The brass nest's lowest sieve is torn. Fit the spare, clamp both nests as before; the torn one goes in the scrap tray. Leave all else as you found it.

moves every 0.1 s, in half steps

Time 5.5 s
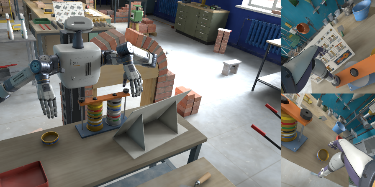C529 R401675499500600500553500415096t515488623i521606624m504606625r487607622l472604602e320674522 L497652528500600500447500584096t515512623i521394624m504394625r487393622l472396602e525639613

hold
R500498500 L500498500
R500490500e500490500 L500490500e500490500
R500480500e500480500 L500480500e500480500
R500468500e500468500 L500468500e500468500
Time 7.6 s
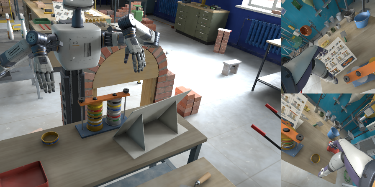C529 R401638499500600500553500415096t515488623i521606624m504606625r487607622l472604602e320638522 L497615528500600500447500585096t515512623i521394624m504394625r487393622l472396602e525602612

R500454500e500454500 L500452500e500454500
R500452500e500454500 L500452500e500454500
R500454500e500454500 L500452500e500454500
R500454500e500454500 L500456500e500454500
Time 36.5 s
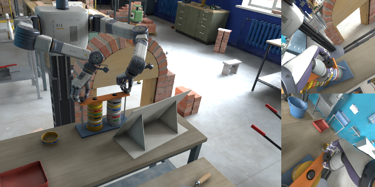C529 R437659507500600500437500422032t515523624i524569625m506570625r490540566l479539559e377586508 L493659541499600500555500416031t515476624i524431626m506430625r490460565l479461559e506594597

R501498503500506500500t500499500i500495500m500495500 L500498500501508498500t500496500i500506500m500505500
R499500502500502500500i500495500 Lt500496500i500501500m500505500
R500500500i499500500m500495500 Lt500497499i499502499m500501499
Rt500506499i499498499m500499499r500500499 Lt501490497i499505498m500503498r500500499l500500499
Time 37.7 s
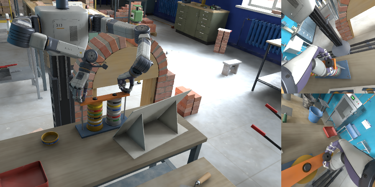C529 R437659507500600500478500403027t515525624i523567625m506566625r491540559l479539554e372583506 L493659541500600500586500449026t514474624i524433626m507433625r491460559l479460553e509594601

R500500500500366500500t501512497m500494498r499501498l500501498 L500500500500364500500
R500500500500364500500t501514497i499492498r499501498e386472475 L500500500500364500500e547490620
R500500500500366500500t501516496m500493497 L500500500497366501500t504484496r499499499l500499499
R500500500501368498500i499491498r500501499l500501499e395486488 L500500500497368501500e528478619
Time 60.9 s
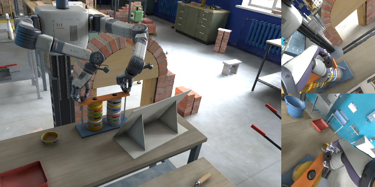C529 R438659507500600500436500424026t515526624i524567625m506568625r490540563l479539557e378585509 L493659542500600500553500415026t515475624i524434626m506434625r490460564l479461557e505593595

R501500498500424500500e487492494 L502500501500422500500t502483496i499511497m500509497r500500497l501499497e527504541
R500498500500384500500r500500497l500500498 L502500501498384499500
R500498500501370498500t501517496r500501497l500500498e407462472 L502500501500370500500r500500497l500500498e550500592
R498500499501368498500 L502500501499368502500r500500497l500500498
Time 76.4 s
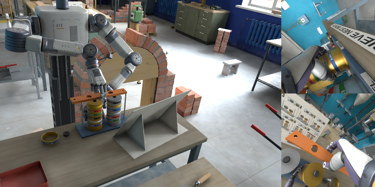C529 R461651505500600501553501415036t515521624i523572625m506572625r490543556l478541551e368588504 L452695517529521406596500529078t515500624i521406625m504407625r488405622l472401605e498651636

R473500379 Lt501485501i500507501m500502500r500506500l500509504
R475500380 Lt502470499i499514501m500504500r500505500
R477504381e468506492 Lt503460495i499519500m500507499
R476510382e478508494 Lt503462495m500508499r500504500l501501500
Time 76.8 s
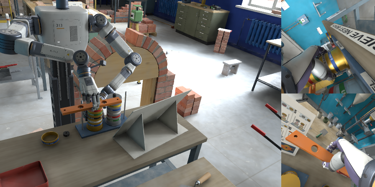C529 R457651482500600501553501415036t515521624i523572625m506572625r490543556l478541551e360590502 L453695518529521406596499529075t515498624i521407625m504407625r488408622l472408608e498651636

R479534395e486522496 L500500500
R482564412e498540499 Lr500505500l500502501
R489594444e505554503 Lm500508500
R496610471e513558506
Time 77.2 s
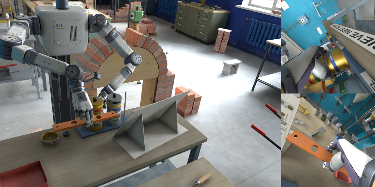C529 R453662464500600501553501415036t515521624i523572625m506572625r490543556l478541551e360597501 L453695517529520407596499529075t515497624i521408625m504408625r488409622l472408608e497651636

R501622494e517562510
R502622501e520564514
R500624504e523568517
R501620503e526568521
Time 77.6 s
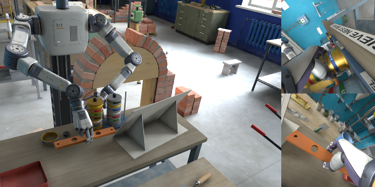C529 R453688463500600501553501415036t515521624i523572625m506572625r490543556l478541551e363609504 L453695518529520406596499529075t515497624i521407625m504407625r487408621l472407608e497651636

R501610503e526564524
R501598503e528556524
R499572502 L500492500
R502550501 L500486500
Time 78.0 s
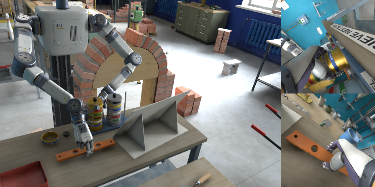C529 R453705463500600501553501415036t515521624i523572625m506572625r490543556l478541551e368620508 L453695518529521407596499529075t516497624i521407625m504407625r487408621l472408608e497651636

R501532498t502533489l500501500 L498480499
R501528503t501525493i499487497m500488496 L497478501
R499516502t500509498i500496499m500496499l501500500 L497476501t497464495i500520500m501509500r500505500
Rt500499500i500501500m500501500l500499500 L499476502
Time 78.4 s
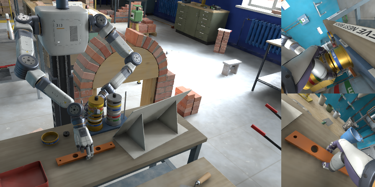C529 R453710463500600500553500415037t515520624i523572625m506572625r490543556l478542551e370624510 L453692517529521407596500529074t520496624i521406625m504407625r488409622l472409609e498651637

Rt501497500i500504500m500503500 L499482502t495464495i500521500
Rt501496500i500505500m500505500
Rt500490500i500511500m500511500r500498504l501499504 Lt494464495
Ri500512500m500512500r500499504l501499503
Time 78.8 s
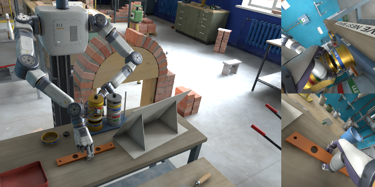C529 R453710463500600500553500415048t515515624i523578625m506577625r490542557l478541552e370624510 L453690518529521407596500529075t518497624i521406625m504407625r488409621l472409609e498650638

Rt500493500i500510500m500510500r500498507l501499506
Rt500499500i501505500m500507500 Lt494464495l501500500
Rt500502500i501498500m500504500r500499505l500500503
Ri500495500m500502500r500500502l500500502 L499498497
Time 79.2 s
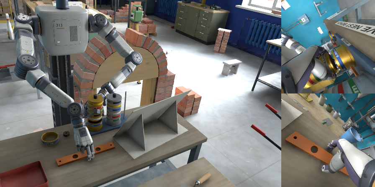C529 R453710463500600500553500415062t515509624i524586625m506587625r490540565l478540558e370624510 L452690518529521407596500529075t516497624i521407625m505407625r488408621l473408608e498650638

Rt500505500i500499500m500500501r500500502l500499502
Rt501516499i499494500m500492500r500500499l501500500 Li500520500r501506500l500499500
Rt502527495i499489499m500486498r500500497l501500497
Rt502525495i499487499m500484497
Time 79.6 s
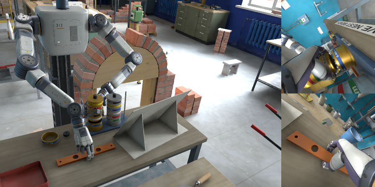C529 R453710463500600500553500415043t516522624i523580625m506580624r490540564l479539558e370624510 L452690517529521407596500529075t516497624i522407625m505407625r488408621l473407608e498651637

Rt501515497i500490499m500490499r500500497
Rt499483501i501504500m500505501r500500502l500500502
Rt499480501i501506500r500500502l500500502
R499502502t499479501m500507501
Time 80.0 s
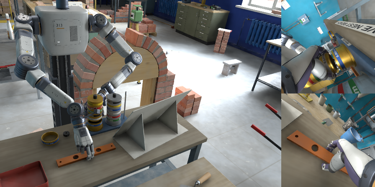C529 R453710463500600500553500415056t515511624i524582625m506581625r490540564l479539558e370624510 L452690517529521407596500529075t516497624i522407625m505407625r488408621l473407608e498651637

Rt499492500i500504500r500500502l500500502
R500492500t500502500i499500500 L497498505
R500476500t500502500i500502500m500507501 L493498514
R501446498t500489500i500514500m499519500 L482498529
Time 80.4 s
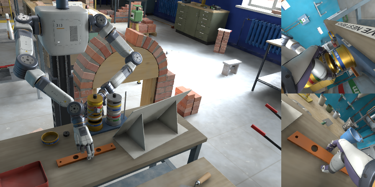C529 R453708463500600500553500415064t515507624i524585625m506588626r490540566l479539559e370623510 L452690519529521407596500529075t516497624i522407625m505407625r488408621l473407608e498650638

R500416500t500480498i500522499m500522499e475446473 L472498544
R497390501t500483498m500516499e471432468 L464498558
R498380504m500506500e469428472 L462498566
R499376502m500501500e471432477 L469498571
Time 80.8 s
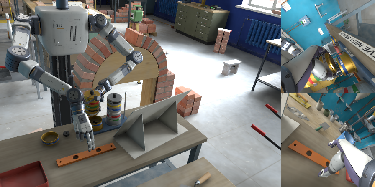C529 R453688464500600500553500415096t515488623i524606624m506607625r490540566l479539559e364612505 L445690530529521407596500529075t516497624i522407625m505407625r488408621l473407608e499650643

R500378500t500499500e473434483 L485498575
R500378500e480434486 L511498576
R501378503e483436490 L538498573
R499380515 L562498569
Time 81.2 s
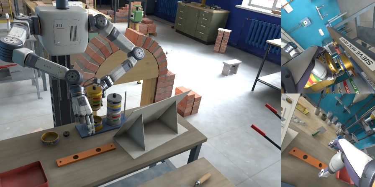C529 R453665464500600500553500415096t515488623i524606624m506607625r490540566l479539559e360599502 L448690544529521407596500529075t516497624i522407625m505407625r489408621l473407608e502646655

R501390536 L575500562e533438553
R501412564 L583498554e535426539
R500442593 L585498549
R497474614 L587498545
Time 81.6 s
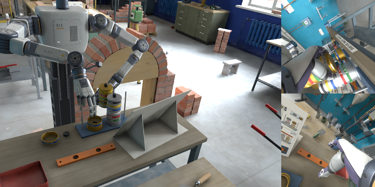C529 R453650477500600500553500415096t515488623i524606624m506607625r490540566l479539559e357590501 L464690554529521406596500529075t516497624i522407625m505407625r489408621l473407608e508634663

R498488621 L589498540
R499498623e512486503 L584500533
R500502622e520488505 L574498526
R500508622e530492507 L558498518
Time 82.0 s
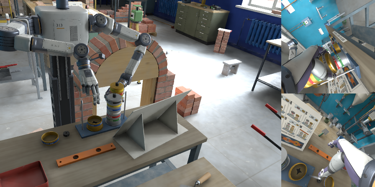C529 R453649497501600500553500415096t515488623i524606624m506607625r490540566l479539559e358587501 L477690559528521406596500529075t516497624i522407625m505407625r489408621l473407608e512623667

R499520619e540506510 L542498513
R499548595e536520508 L523498507
R500582562 L512498503
R500610529
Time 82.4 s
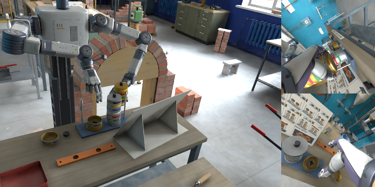C529 R453659516500600500553500415096t515488623i524606624m506607625r490540566l479539559e365591503 L483690561529521406596500529075t516497624i522407625m505407625r489408621l473407608e512620668

R500620509
R499620502e514568509
R498614499e513560510
R497594501
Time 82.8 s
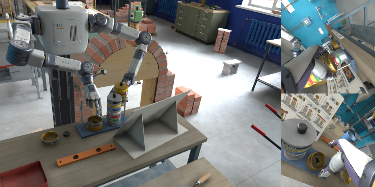C529 R453679516500600501553501415096t515488623i524606624m506607625r490540566l479539559e368603504 L483690561529521407596500529075t516497624i522407625m505407625r489408621l473407608e512620668

R499570502
R499540502
R498518499
hold
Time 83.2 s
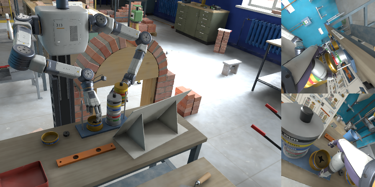C529 R453689517500600500553500415096t515488623i524606624m506607625r490540566l479539559e369610506 L483690561529521407596500529075t516497624i522407625m505407625r489408621l473407608e512620668

hold
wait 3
R500498500 L500496500
Re503498499 Le500500504
Re501500498 Le501504507
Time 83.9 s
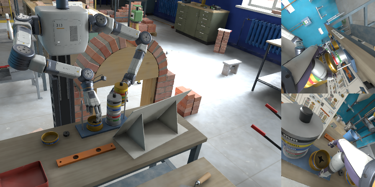C529 R453689516500600500553500415096t515488623i524606624m506607625r490540566l479539559e368610505 L483690561529521407596500529075t516497624i522407625m505407625r489408621l473407608e512620668

R499498502e499506497 Lt497464495r499506501l499499500e502508510
Re495512496 Le502512514
Re496516494 Le503514517
Re496518494 L499496502r500505500l500501500e502516519
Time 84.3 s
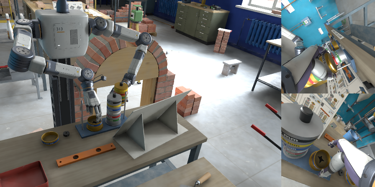C529 R453689516500600500553500415096t515488623i524606624m506607625r490540566l479539559e368611505 L483690561529521407596500529075t515497624i522407625m505407625r488408622l472406608e513623670

Re495518496 Le501516516
R500498500e495516496 Ll500504502e499516515
R500500500e497514496 Le500514513
Re499510497 L500500500
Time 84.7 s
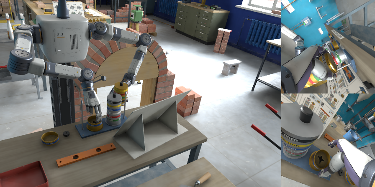C529 R453689516500600500553500415096t515488623i524606624m506607625r490540566l479539559e367615504 L483690561529521407596500529075t515497624i522407625m505407625r488408622l472408608e513626673

hold
hold
hold
L497498501
hold
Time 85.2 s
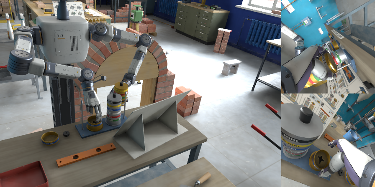C529 R453689516500600500553500415096t515488623i524606624m506607625r490540566l479539559e367615504 L484690561529521407596500529075t515497624i522407625m505407625r488408622l472408608e513627674

Lt498464495i499520500l502502501
hold
hold
R499512502t500504501i500496501m500496500
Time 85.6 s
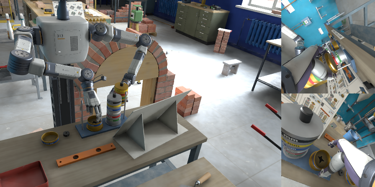C529 R453689516500600500553500415096t515488623i524606624m506607625r490540566l479539559e367615504 L483690561529521407596500529075t517497624i522407625m505407625r488408622l473409608e513627674

R499526502
R497540501t500503501
R498544499
R498544499
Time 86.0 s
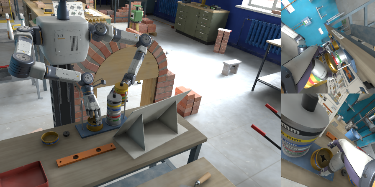C529 R453696516500600500553500415096t515491624i524602625m506603625r490540566l479539559e368619504 L483690561529521407596500529075t517497624i522407625m505407625r488408622l473409608e513627674

R499536502
R499520502498498499500
hold
hold
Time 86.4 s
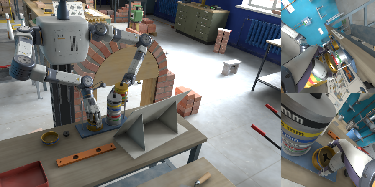C529 R453700517500600500554500416096t515491624i524602625m506603625r490540566l479539559e368622505 L483690561529521407596500529075t517497624i522407625m505407625r488408622l473409608e513627674

Rt500507500i500494500m500495500
R500500500
Rt500506500i500494500m500495500
Rt500506500i500494500m500495500 Lt495464495l501501500
